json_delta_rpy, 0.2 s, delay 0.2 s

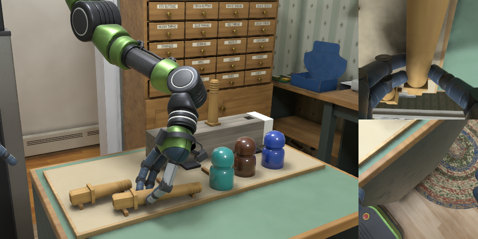R 515 -7 83, 39 43 -81, 80 -60 7, 126, tips 0 -75 146, 12 74 147, -12 74 147. L 668 268 40, -7 -49 -87, 99 -14 0, 20, tips 0 19 144, 12 -19 146, -12 -18 146. Base. Camera 1310 -27 433, -83 47 -32, 49 87 2

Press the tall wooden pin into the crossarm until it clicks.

{"right": {"position": {"x": 0.3, "y": 0.2, "z": -0.2}}, "left": {"position": {"x": -10.0, "y": 4.3, "z": 32.1}, "rotation": {"roll": 2.5, "pitch": -2.6, "yaw": -2.4}, "grip": 0.04, "index": {"index_x": 0.0, "index_y": 0.9, "index_z": -1.1}, "middle": {"middle_x": 0.0, "middle_y": 1.2, "middle_z": -0.8}}}
